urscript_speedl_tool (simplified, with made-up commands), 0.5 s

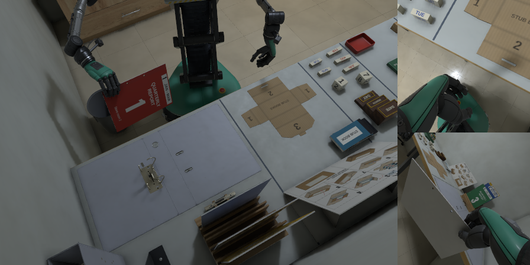R -385 908 676, 16 88 -44, 84 -36 -41, 0, tips 17 46 122, 21 59 125, 3 53 124, -12 50 119, -27 55 110. L 219 1029 915, -67 73 -13, -74 -67 4, 30, tips 15 -24 125, 21 -69 126, 4 -69 126, -12 -70 122, -27 -72 109. Base. Camera 1824, -4 88 47, 100 5 0

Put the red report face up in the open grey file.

right: speedl(in_tool([-0.064, 0.158, -0.140, -0.34, -0.09, 0.30]), a=5)
right: rq_move(254)
right: set_thumb([0.000, 0.000, 0.000])
right: set_index([0.000, 0.000, 0.000])
right: set_middle([0.000, 0.000, 0.000])
right: set_ring([0.000, 0.000, 0.000])
right: set_little([0.000, 0.000, 0.000])
left: speedl(in_tool([0.101, 0.075, -0.164, -0.26, 0.48, -0.13]), a=5)
left: rq_move(174)
left: set_thumb([0.000, 0.000, 0.000])
left: set_index([0.000, 0.000, 0.000])
left: set_middle([0.000, 0.000, 0.000])
left: set_ring([0.000, 0.000, 0.000])
left: set_little([0.000, 0.000, 0.000])
set_base([0.000, 0.000, 0.000])
